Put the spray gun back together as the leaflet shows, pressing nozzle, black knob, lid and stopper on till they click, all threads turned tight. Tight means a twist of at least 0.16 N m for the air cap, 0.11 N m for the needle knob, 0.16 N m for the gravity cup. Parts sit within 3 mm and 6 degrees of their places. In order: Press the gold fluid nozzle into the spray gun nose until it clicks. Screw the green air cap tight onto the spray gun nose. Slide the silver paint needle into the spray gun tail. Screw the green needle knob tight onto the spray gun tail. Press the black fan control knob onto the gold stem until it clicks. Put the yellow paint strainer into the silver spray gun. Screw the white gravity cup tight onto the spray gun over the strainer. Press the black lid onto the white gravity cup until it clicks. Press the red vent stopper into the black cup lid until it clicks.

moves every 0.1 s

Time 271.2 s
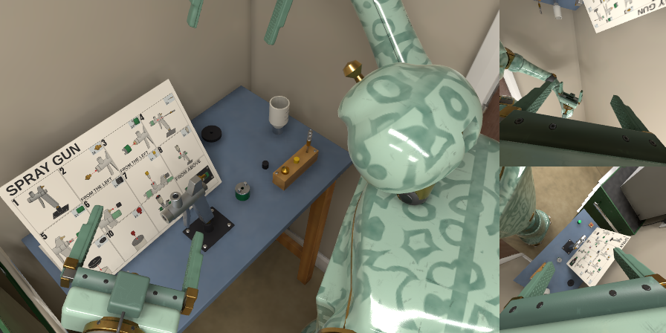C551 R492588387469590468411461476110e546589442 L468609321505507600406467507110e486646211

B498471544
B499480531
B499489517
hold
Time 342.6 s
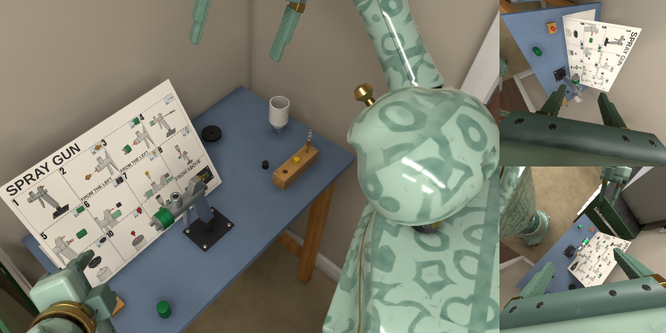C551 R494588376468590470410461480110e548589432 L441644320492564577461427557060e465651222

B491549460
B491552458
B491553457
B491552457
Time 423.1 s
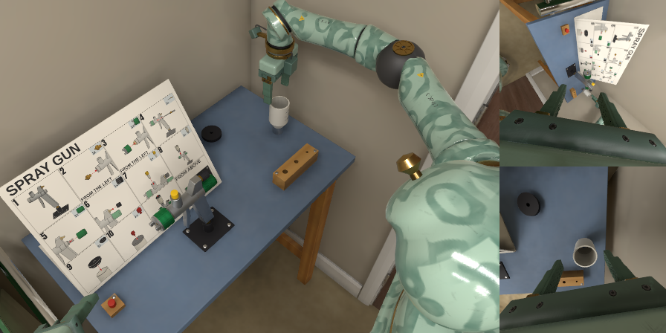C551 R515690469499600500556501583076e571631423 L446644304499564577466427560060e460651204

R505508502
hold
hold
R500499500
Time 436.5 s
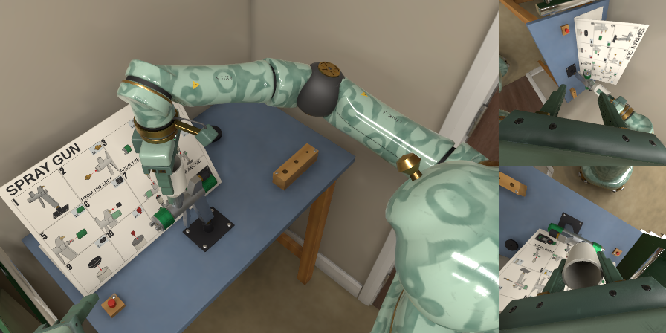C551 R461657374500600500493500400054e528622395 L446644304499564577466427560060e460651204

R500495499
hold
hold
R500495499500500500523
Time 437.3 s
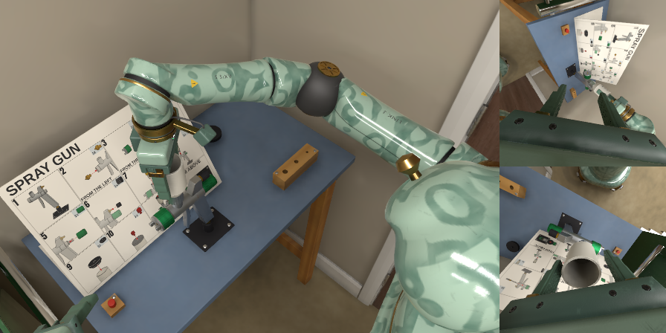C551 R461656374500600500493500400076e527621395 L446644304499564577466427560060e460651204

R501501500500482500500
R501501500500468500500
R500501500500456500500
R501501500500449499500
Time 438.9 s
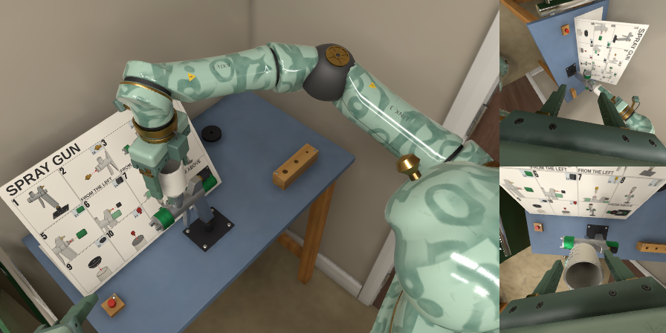C551 R461657374500600500534500594077e530611394 L446645304499564577466427560060e460651204

R501499500500446500500
R500499500500446500500
R500499500500445500500
R500499500500445500500
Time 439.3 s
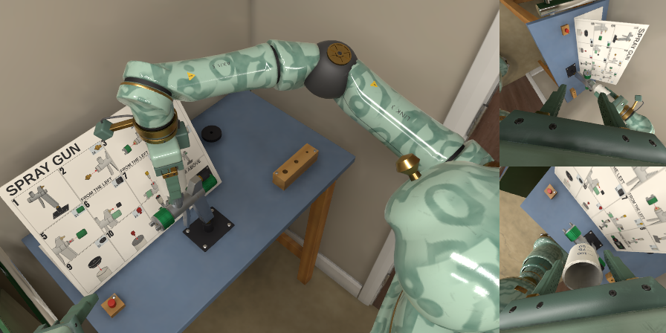C551 R461657374500600500466500594077e530609393 L446644304499564577466427560060e460651204

R501499500499446499500
R501500500500446499500
R501500499500446500500
R501499499500451500500
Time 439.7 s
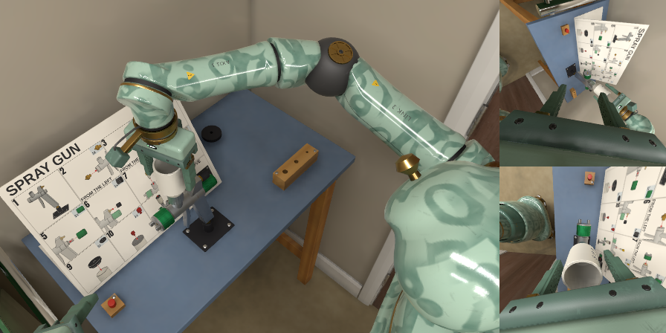C551 R461657374500600500406500534077e531608393 L446644304499564577466427560060e460651204

R500499500500461500500
R500499500500474500500
R501500500500488500500
hold
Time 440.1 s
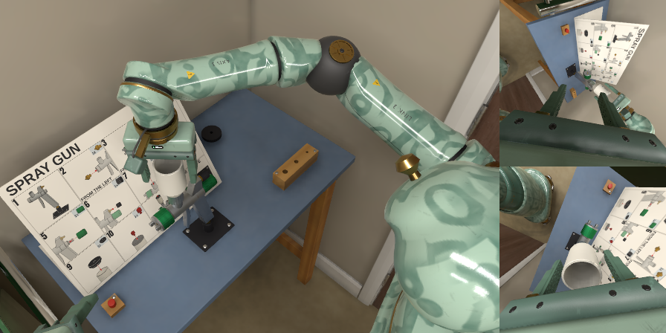C551 R461657374500600500400500503076e531607392 L446644304499564577466427560060e460651204

hold
hold
R500499500500500500473
hold
hold
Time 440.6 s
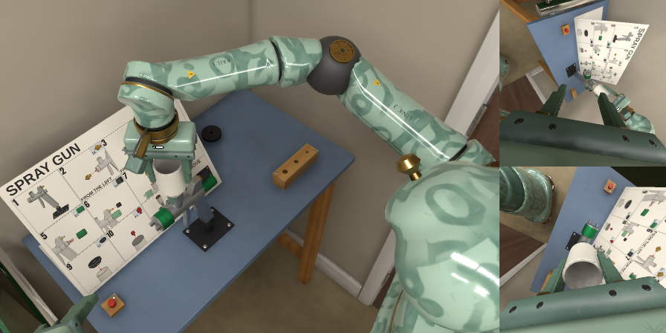C551 R461657374500600500400500503054e531607392 L446644304499564577466427560060e460651204

hold
R499500500500507500500
R499500500500518500494
R499500500500532500500
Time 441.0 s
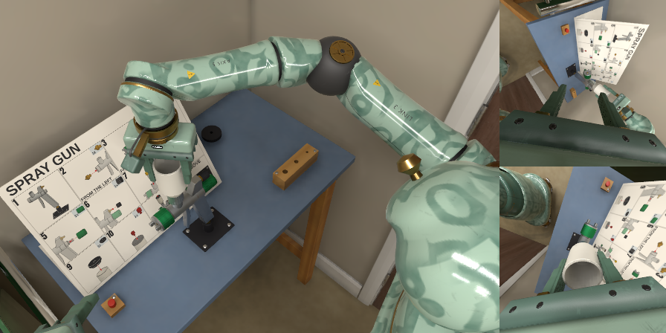C551 R461657374500600500401500514054e531607392 L447644304499564577466427560060e460651204

R499500500500544501500
R499500500500552501500
R499500500500555501500e498507503
R499500500500555501500
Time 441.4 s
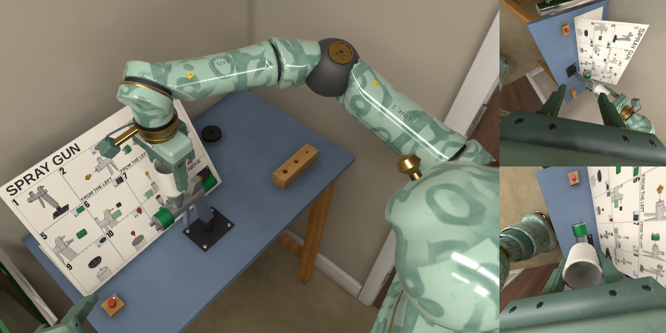C551 R461657374501600500433501574054e530609393 L446644304499564577466427560060e460651204

R499500500501555501500
R499500500501555501500
R499500500501555501500
R499500500501555501500
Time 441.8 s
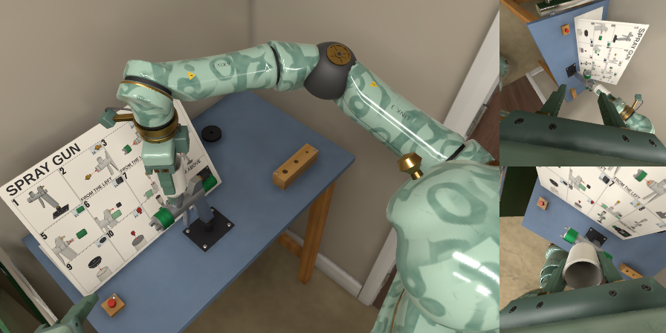C551 R461657374501600499505501600054e530610394 L446644304499564577466427560060e460651204

R499500500501555501500
R499500500501555501500
R499500500502555500500
R499500500502555500500
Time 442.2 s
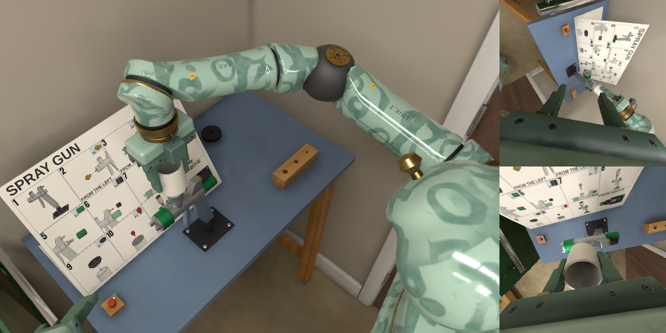C551 R461657374500600499574501567054e530612394 L446644304499564577466427560060e460651204

R499500500502555500500
R499500500502555500500e497508500
R500500499502554500500
R500500499501555500500
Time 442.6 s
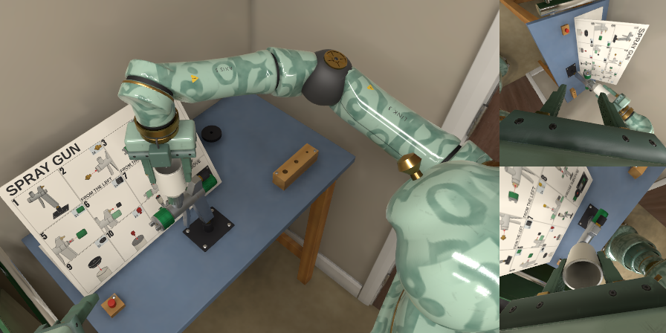C551 R461657374500600499600500495054e529615395 L446644304499564577466427560060e460651204

R499500499501555500500
R499500499501555499500
R499500499501555499500
R499500499501555500500
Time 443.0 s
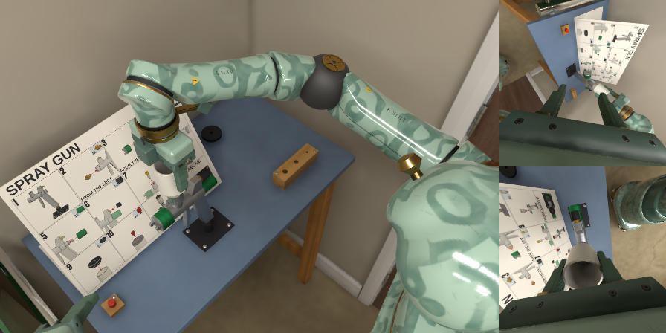C551 R461657374500600499567500426054e529618395 L447644304499564577466427560060e460651204

R499500499501555500500
R499500499501549500500
R499500499501540500500
R499500499501527500500
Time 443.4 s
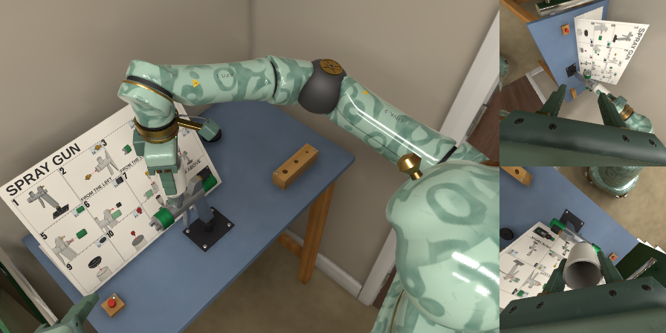C551 R461657374500600500504500400054e528620395 L447644304499564577466427560060e460651204

hold
hold
R499500499501501499500
hold
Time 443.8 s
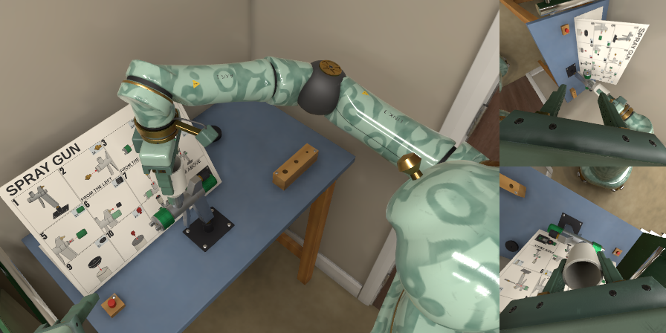C551 R461657374500600499493499400054e528621395 L447644304499564577466427560060e460651204

hold
R499500499501500500522
hold
hold
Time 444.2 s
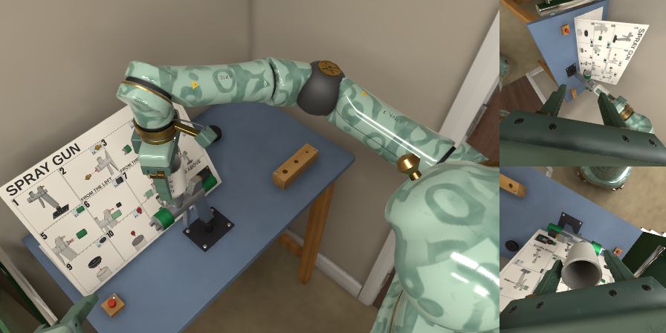C551 R461657374500600500493500400076e528621395 L446645304499564577466427560060e460651204

hold
R501499500500494499500
R501500500500482499500
R501500500500468500500
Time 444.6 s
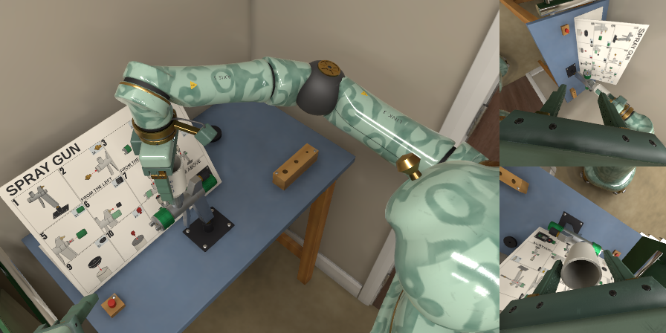C551 R461657374501600500504500400076e528620395 L446644304499564577466427560060e460651204

R501499500500456500500
R501499500499449500500e500496500
R500499500499446500500
R500500500500446500500
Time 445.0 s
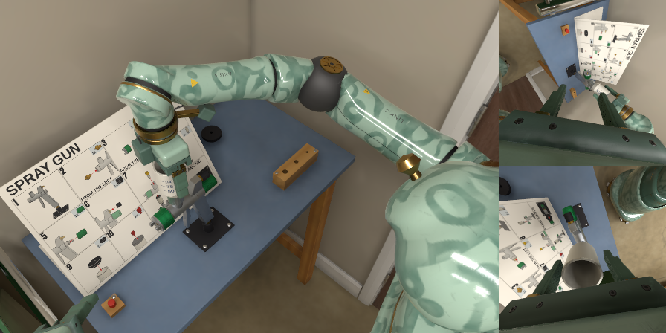C551 R461657374500600500568500426076e528618395 L446644304499564577466427560060e460651204

R500499500500446500500
R501499500500446500500
R501499500500446500500
R501499500500446500500
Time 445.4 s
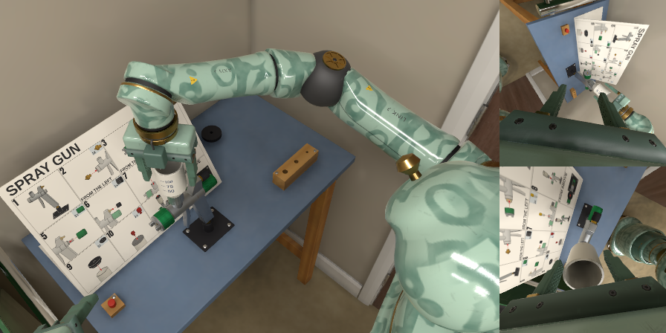C551 R461657374500600500600500496076e529615395 L446644304499564577466427560060e460651204

R500499500500445500500
R500500500500445500500
R500499500500446500500
R501499500500446499500
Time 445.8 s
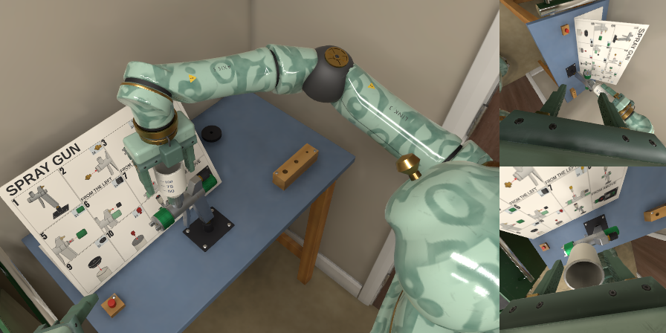C551 R461657374500600500573500568076e530612394 L446644304499564577466427560060e460651204

R501499500500446499500
R501499500500446500500
R501499500500446500500
R500500500499446500500
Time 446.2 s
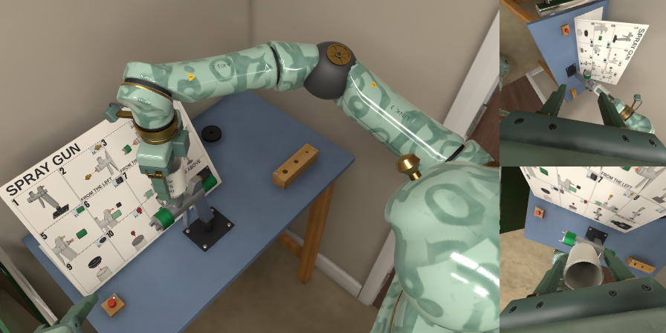C551 R461657374500600500504500600076e530610393 L446644304499564577466427560060e460651204

R500499500499446500500
R500499500500446500500
R501499500500446500500
R501500499500446500500
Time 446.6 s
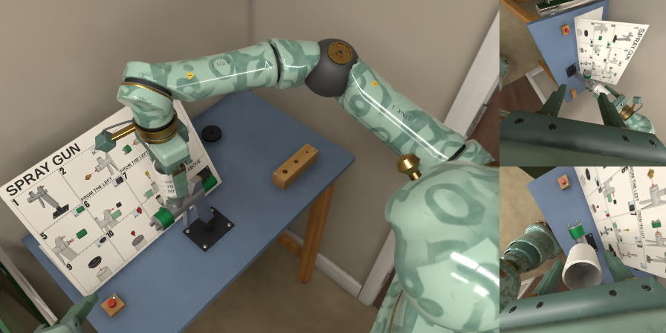C551 R461657374500600500432500573076e531608393 L446644304499564577466427560060e460651204

R501500500500446500500
R501499500500451499500
R500499500500460499500
R500499500500474500500
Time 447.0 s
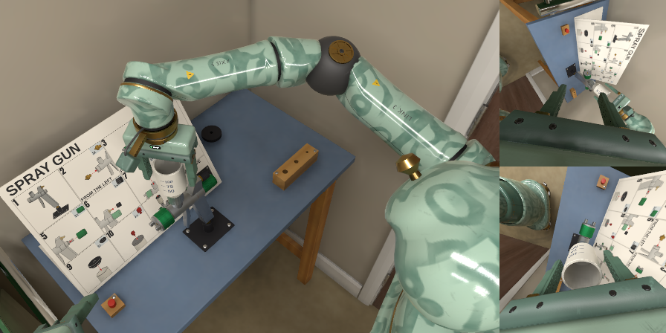C551 R461657374500600500401500513076e531607392 L446644304499564577466427560060e460651204

R500499500500488500500
hold
hold
R501500499500500500474
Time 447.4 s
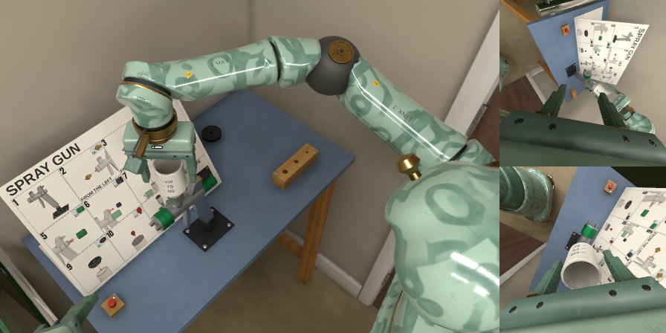C551 R461657374500600500400500502076e531607392 L446644304499564577466427560060e460651204

hold
hold
hold
R499499501500502501500
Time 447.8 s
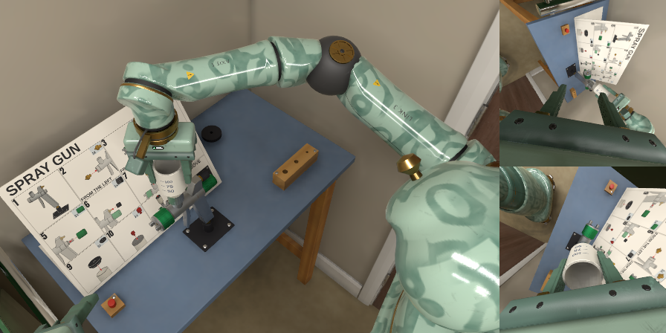C551 R461657374501600500400501502054e531607392 L446644304499564577466427560060e460651204

R499499501500512501494
R499499501500525501500e498505502
R499500501500539501500
R499500501500549501500
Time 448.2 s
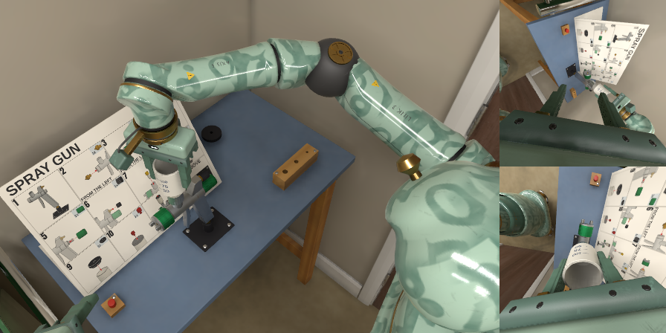C551 R461657374501600500409501542053e530608393 L446644304499564577466427560060e460651204

R499500501501554501500
R500500501501555501500
R500500501501555501500
R500500500501555501500
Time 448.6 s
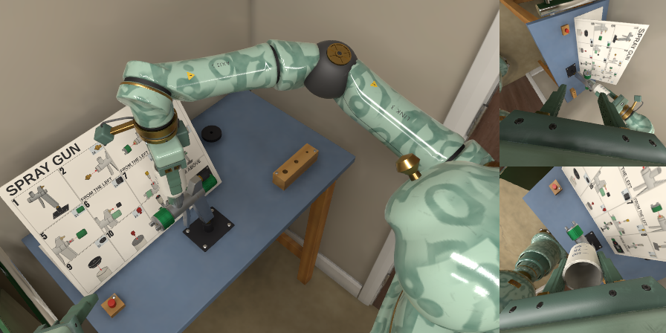C551 R461657374501600499466501594053e530609393 L446644304499564577466427560060e460651204

R500500500501554501500
R500500500501554501500
R500500500502554500500
R500500500502554500500
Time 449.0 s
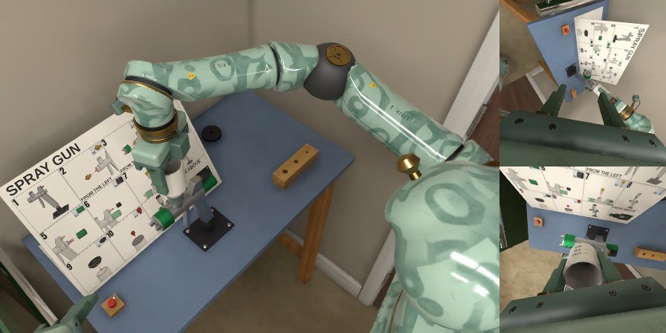C551 R461657374500600499542501591053e530611394 L446644304499564577466427560060e460651204

R500500500502554500500
R500500499502555500500e498509501
R500500499502555500500
R500500499501554500500
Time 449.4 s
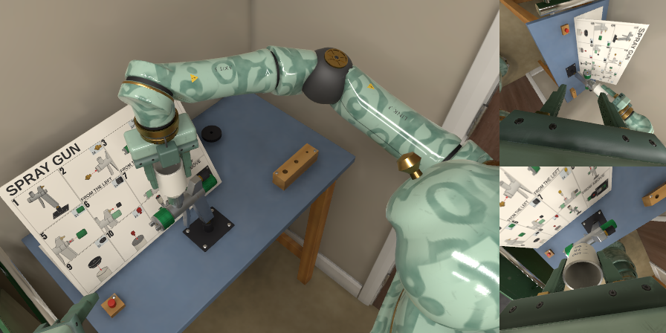C551 R461657374500600499594501534053e530614395 L446644304499564577466427560060e460651204

R500500499501554500500
R500500499501554500500
R500500499501554499500
R499500498501554499500
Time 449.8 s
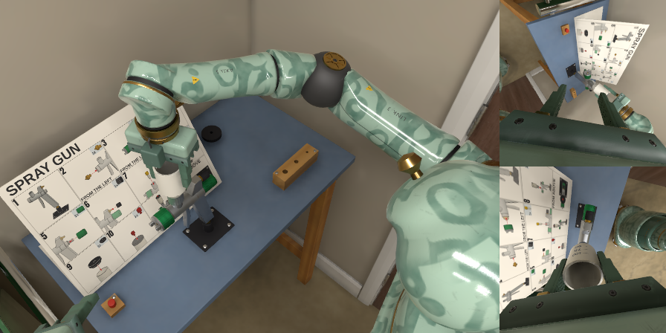C551 R461657374500600499590500457053e529616395 L447644304499564577466427560060e460651204

R499500498501554500500
R499500498501554500500
R499500499501554500500
R499500499501552500500
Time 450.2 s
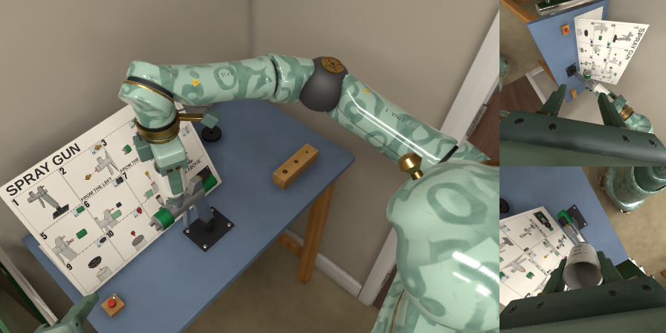C551 R461657374500600500534500406053e529619395 L447644304499564577466427560060e460651204

R499500499501544500500
R498500499501533500500
R498500499501519500500
hold
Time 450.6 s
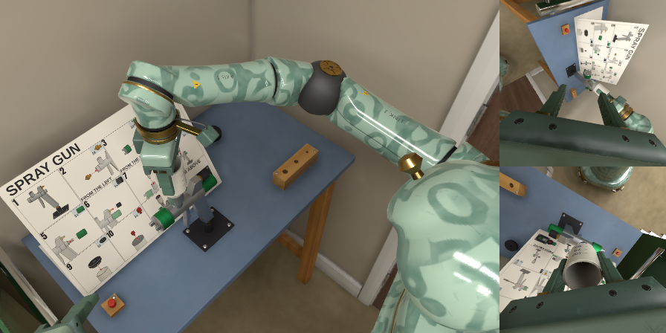C551 R461658374500600500494500400053e528621395 L447644304499564577466427560060e460651204

hold
hold
R498500499501499500523
hold
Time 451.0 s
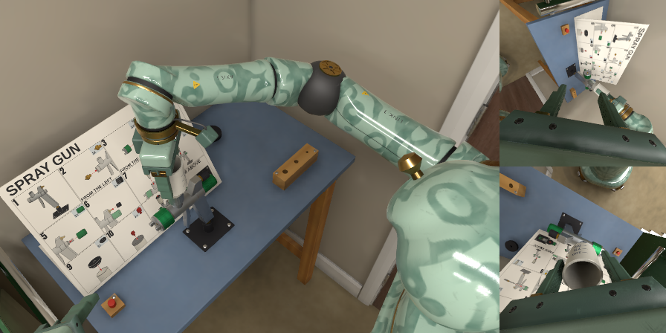C551 R461658374500600500494500400076e528621395 L446644304499564577466427560060e460651204

hold
R501499500
R502499500500494500500
R502499501500482499500
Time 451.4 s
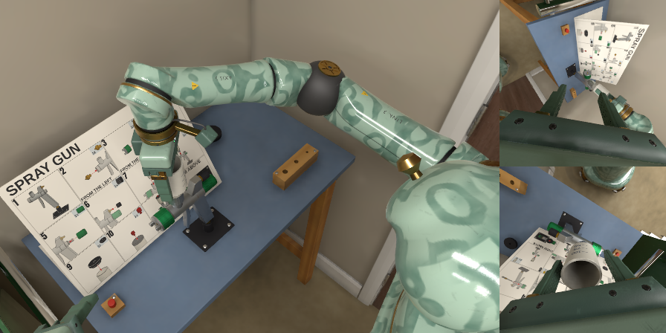C551 R461658374500600500500500400076e528621395 L446644304499564577466427560060e460651204

R502499501500468499500
R502500500499456500500
R502500500499449500500
R501499500500446500500
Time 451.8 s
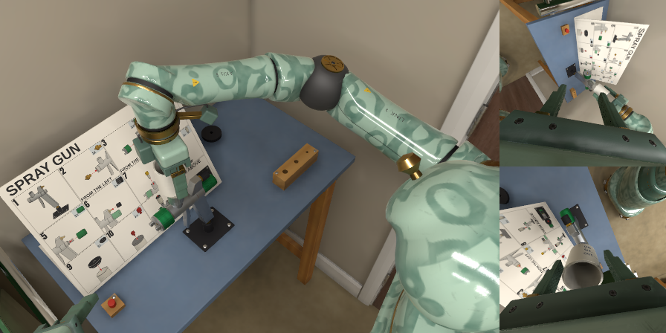C551 R461658374500600500553500415076e529618395 L446644304499564577466427560060e460651204

R500499500500446500500
R500499499500446500500
R500499500500446500500
R500499500500445500500
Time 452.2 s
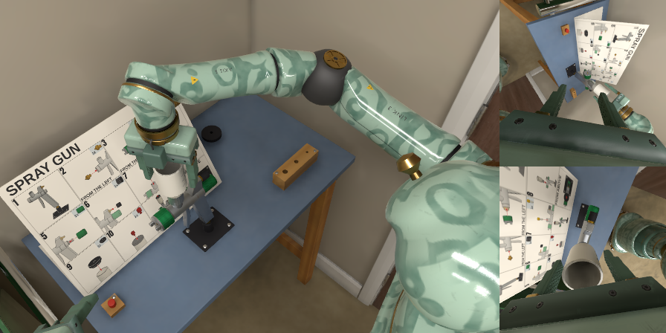C551 R461658374500600500599500487076e530615395 L446644304499564577466427560060e460651204

R500499500500445500500e499498499
R501500500500446499500
R501500500500446499500
R500499500500446500500
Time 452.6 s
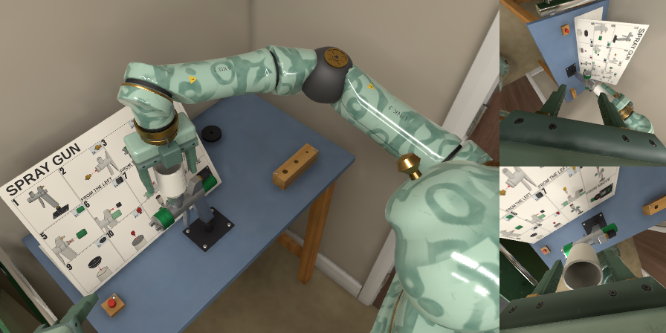C551 R461658374501600500579499561076e530613394 L446644304499564577466427560060e460651204

R500499499500446500500
R500499499499446500500
R500499500499446500500
R500499501500446500500
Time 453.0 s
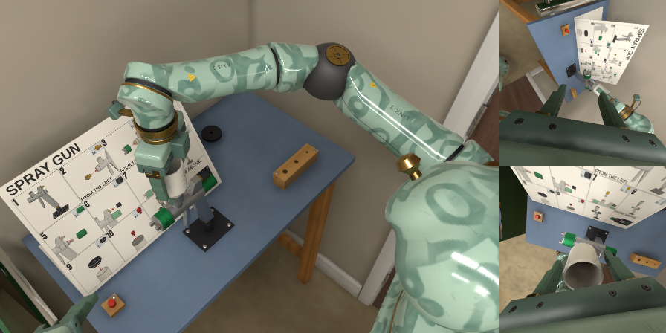C551 R461658374500600500513500599076e530611394 L446644304499564577466427560060e460651204

R501499500500446500500
R501500499500446500500
R500499500500446500500
R500499500500446500500
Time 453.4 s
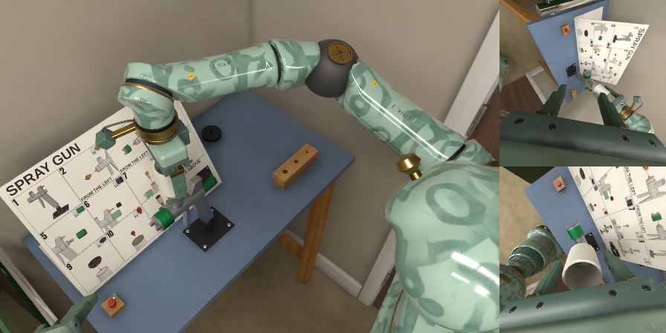C551 R461658374500600500439500579076e531609393 L446644304499564577466427560060e460651204

R500499500500446499500
R501500500500445499500
R501500500499451500500
R500499500499461500500
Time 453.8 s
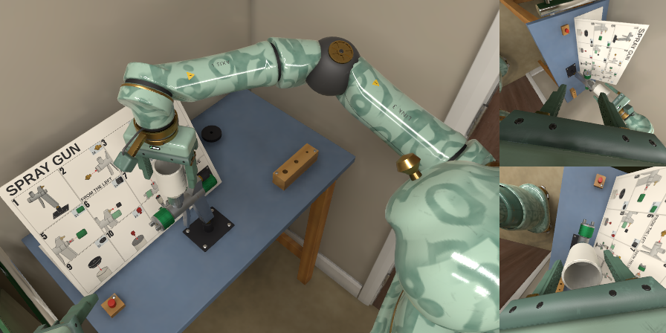C551 R461658374500600500403500525076e531607393 L446644304499564577466427560060e460651204

R500499500500474500500
R500499499500488500500
R501500499500497500500
hold
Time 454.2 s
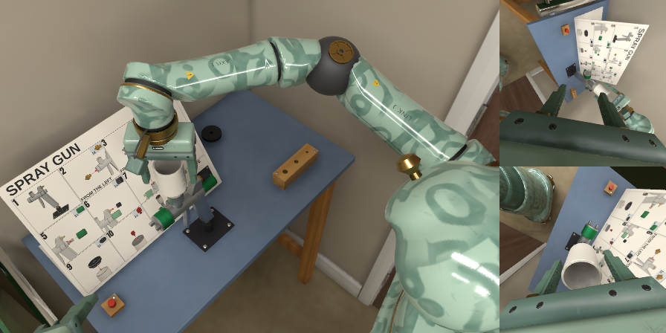C551 R461658374500600500400500501076e531607392 L446644304499564577466427560060e460651204

hold
R500499500500500500473
hold
hold
hold
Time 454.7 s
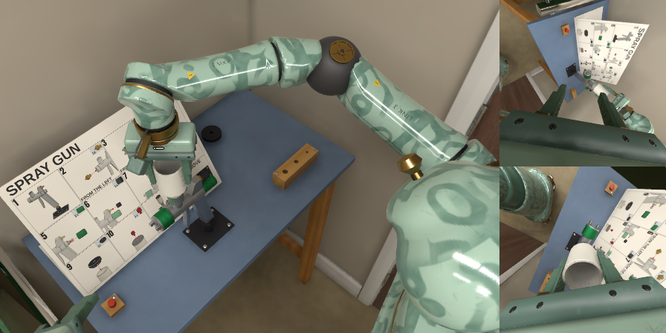C551 R461658374500600500400500501053e531607392 L447644304499564577466427560060e460651204

R499499501500507500500
R499499501501518500495
R500499501501532500500
R500500501501544501500
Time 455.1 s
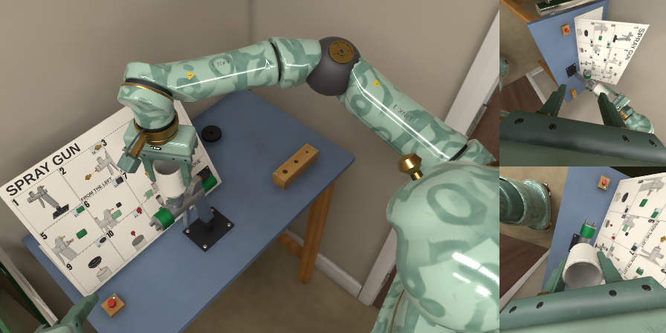C551 R461658374500600500403501525053e531607392 L446644304499564577466427560060e460651204

R500500501501552501500
R500500501501555500500e498507502
R500500500501555500500
R500500500501554501500
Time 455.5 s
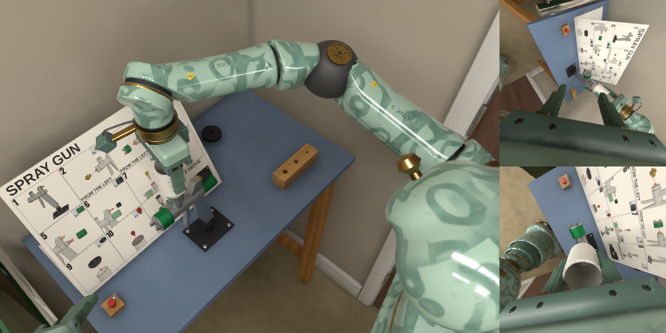C551 R461658374500600499448501585053e530610393 L446644304499564577466427560060e460651204

R501500500501554501500
R501500500501554500500
R501500500501554500500
R501500500501554500500
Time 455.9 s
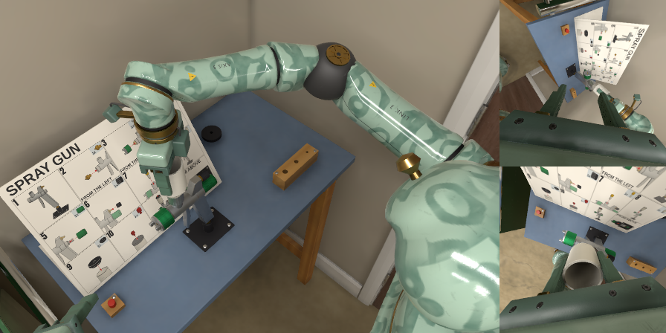C551 R461658374500600499523501597053e530611394 L446644304499564577466427560060e460651204

R501500500501554500500
R501500500501554500500
R501500499501554500500
R501500499501554500500
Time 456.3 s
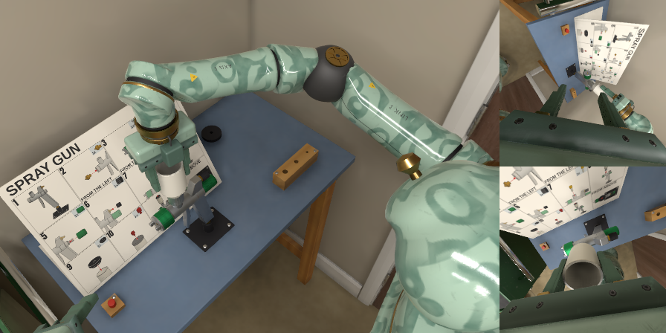C551 R461658374500600499585501553053e530613395 L446644304499564577466427560060e460651204

R501500499501554499500
R501500499501554499500
R501500499501554499500e498508500
R501500499501554499500
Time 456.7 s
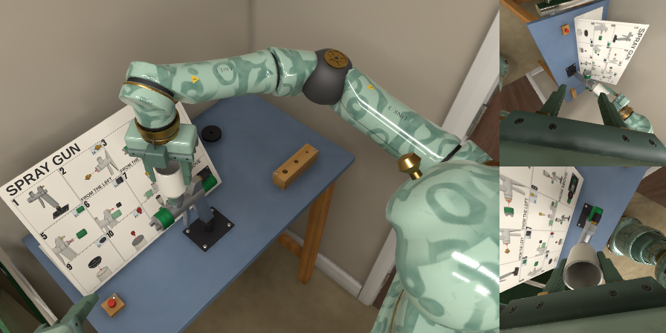C551 R461658374499600499597500477053e530616395 L446644304499564577466427560060e460651204

R501500499501554499500
R501500499501554500500
R501500499501555500500
R501500499500555500500
